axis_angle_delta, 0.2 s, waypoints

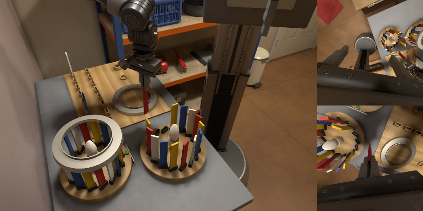R 308 -362 240, 0 0 -100, -40 -91 0, 5. L 458 -2 546, 0 0 -100, 0 -100 0, 110. Base. Camera 954 -221 759, -72 -10 -68, -14 99 0

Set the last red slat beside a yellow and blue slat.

right position: 1.7 5.6 -1.7; rotation: 0.00 0.00 -1.00 7.0; gripper: 0.0
left position: 0.0 0.1 0.0; rotation: -0.83 0.56 0.06 0.1
base: 0.0 0.0 0.0
